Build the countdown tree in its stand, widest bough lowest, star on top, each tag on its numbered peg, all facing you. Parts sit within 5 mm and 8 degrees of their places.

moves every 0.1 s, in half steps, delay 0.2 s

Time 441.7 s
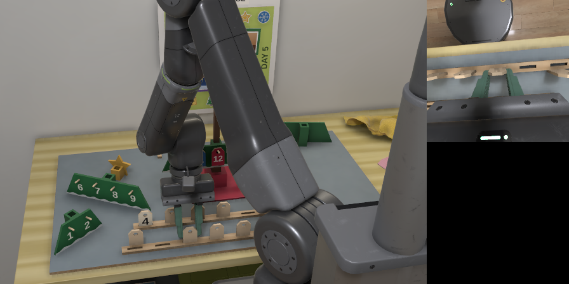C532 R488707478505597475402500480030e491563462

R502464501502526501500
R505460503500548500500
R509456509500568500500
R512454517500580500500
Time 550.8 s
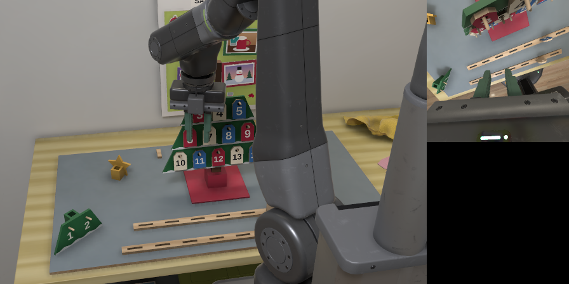C532 R489662500500600499599500488026e520544434

R402546471481528506500
R401548475480528508500
R399550479482530509500
R401552484482530509500
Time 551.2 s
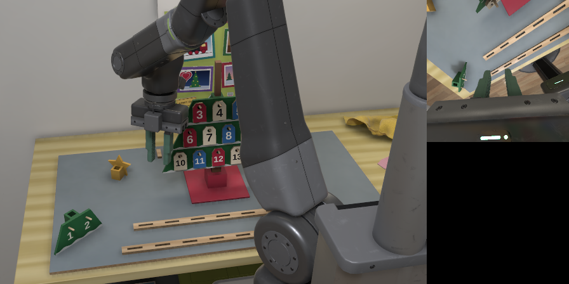C532 R468671493495599486594500467026e507548442

R402556487483530512500
R404558490483528512500
R419560493486526511500
R436558493488522510500
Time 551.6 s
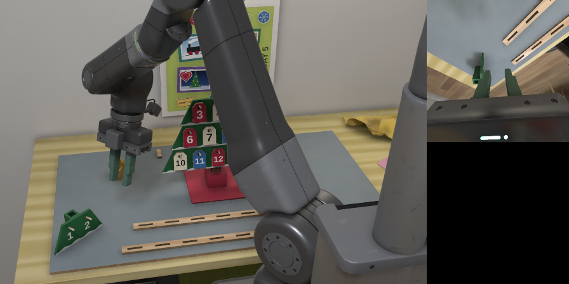C532 R447683490485596476585500447026e493557451

R461548494494514508500
R481534493497506505500
R494520495
R498510495
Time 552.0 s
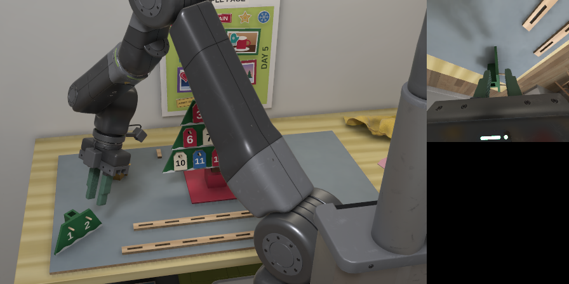C532 R435694489477593471577500436026e483566458

hold
hold
hold
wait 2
R504498500
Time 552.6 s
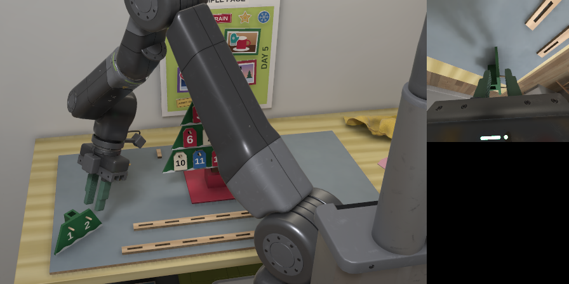C532 R434697488476593471577500436026e481567458

hold
hold
hold
R496516494
R492532489
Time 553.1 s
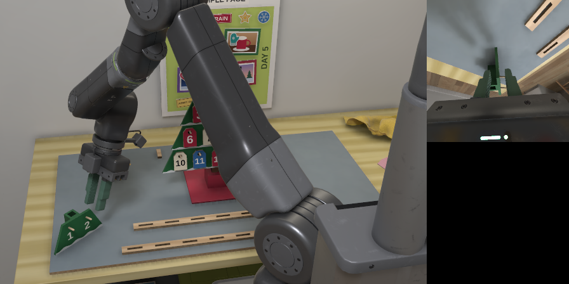C532 R434697488476593471577500436026e481567459

R492536489
R496526491
R499512493
hold
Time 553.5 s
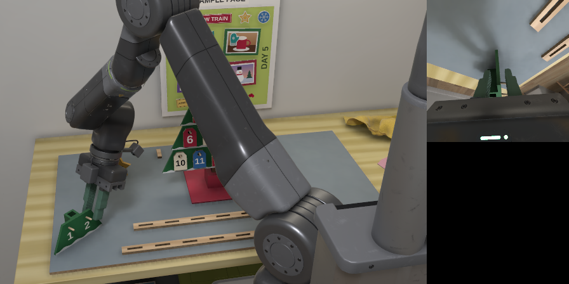C532 R433703486476593471577500436026e478571460

hold
R503498499500500500474
R501500498
hold
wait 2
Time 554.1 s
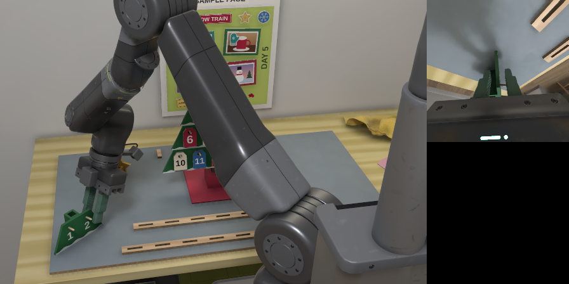C532 R432704486476593471577500436026e477572460

hold
hold
hold
R503480499
R503458499
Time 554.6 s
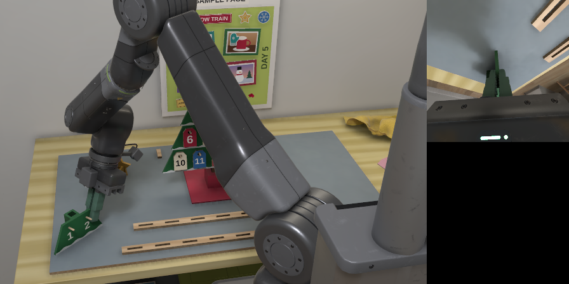C532 R432704486476593471577500436005e476572460

R508434502500504500500
R515416505500508500500
R533408514500512500500
R552408521500516500500
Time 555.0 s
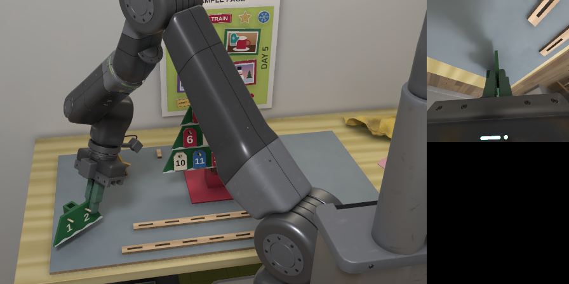C532 R433696486476593471576500435005e480567457

R566412529499518502500
R574418530500518500500
R578422532500518500500
R580424533500518500500
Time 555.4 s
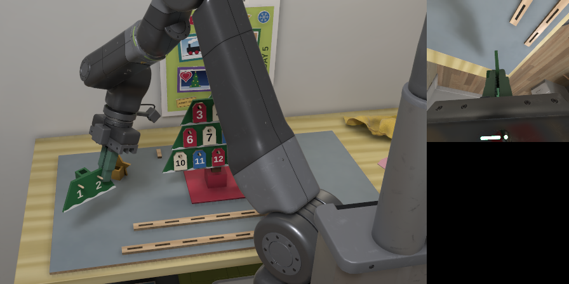C532 R442677491472593474568500427005e495556451

R581426536500518500500
R581428536500518500500
R581430536500518500500
R583430535499518497500
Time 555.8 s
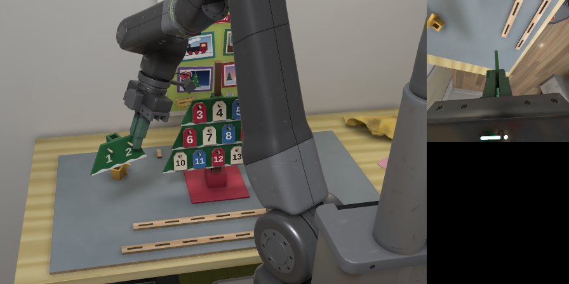C532 R459661498469593478558500418005e510548445

R585432536499518497500
R584432538500518500500
R584432538500518500500
R585434536500518500500
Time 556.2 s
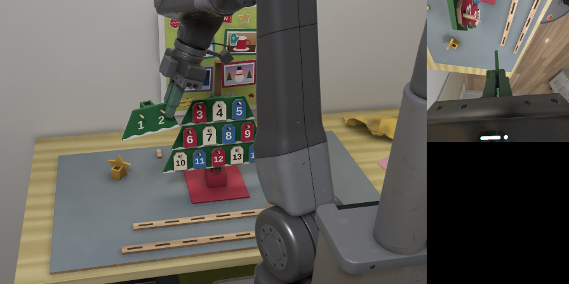C532 R477646506467593482546500411005e521545439

R584434538500518500500
R582434537500518500500
R581436536501518498500
R576440531501516498500
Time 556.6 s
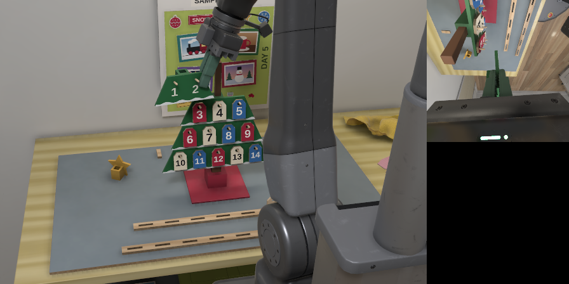C532 R495631514464592487533500406005e528543436

R555454523500512500500
R535470515500508500500
R518482509
R510490503500502500500
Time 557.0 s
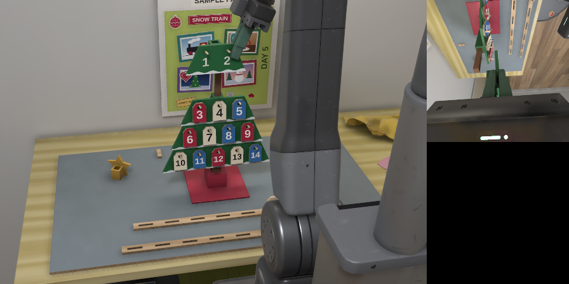C532 R511619521463592492522500403005e532543435

hold
hold
hold
hold
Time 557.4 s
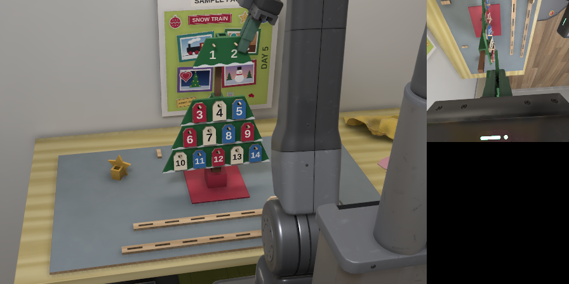C532 R513617522463593492520500402005e533543436

hold
R497500496
hold
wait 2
R497500514
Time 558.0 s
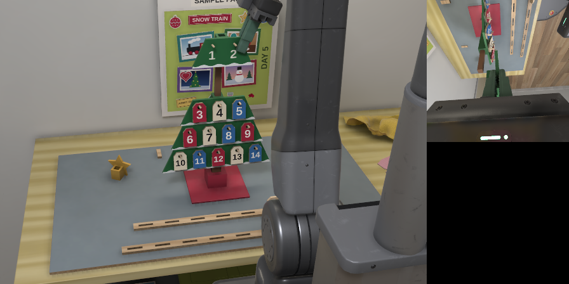C532 R513617522463593492520500402005e532543435

R495502529
R492506534
R494506530
R497508519
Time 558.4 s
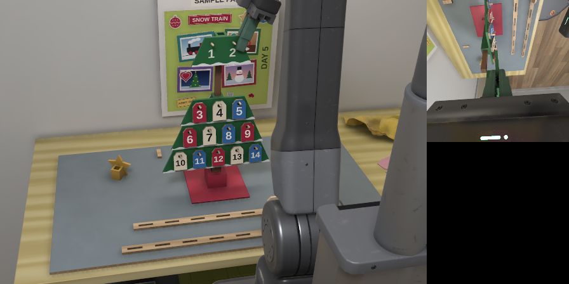C532 R512617525463593492520500402005e532544438

R499510506
R499510497
R499512497
R501528498
